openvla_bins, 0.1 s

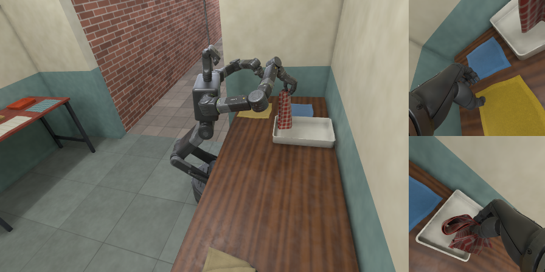R 550 -280 1427, 14 80 58, 94 8 -33, 0, tips 18 35 126, 22 51 126, 2 47 125, -12 44 120, -27 49 109. L 488 -371 1752, 6 78 62, -98 -8 19, 43, tips 15 -18 124, 21 -76 126, 4 -76 126, -13 -76 122, -28 -78 109. Base. Camera 986, -13 -80 -58

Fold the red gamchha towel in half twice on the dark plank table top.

130 134 132 129 127 129 0 128 128 128 128 128 128 128 128 128 128 128 128 128 128 128 128 128 128 128 128 128 114 128 128 128 128 128 128 128 128 128 128 128 128 128 128 128 128 128 128
